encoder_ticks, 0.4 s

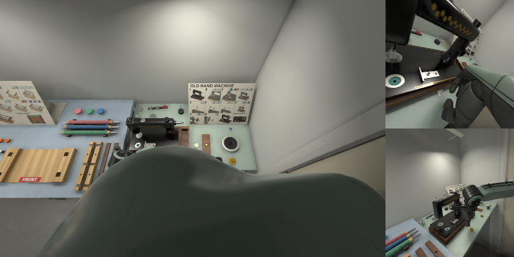R joints -35 1 90 -36 -104 104, 440 104 68, -2 -2 -100, 28 -96 1, 8, tips 22 37 128, 24 76 130, 8 53 89, -13 49 79. Torso joints 821. Base. Camera 89 -24 982, 43 -17 -88, -36 -93 0
1647,2054,3077,1640,869,3232,8,22,37,128,24,76,130,8,53,89,-13,49,79,821,0,0,2048

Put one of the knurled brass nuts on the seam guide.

1646,1997,3061,1646,954,3267,8,22,37,128,24,76,130,8,52,89,-13,49,79,821,0,0,2048
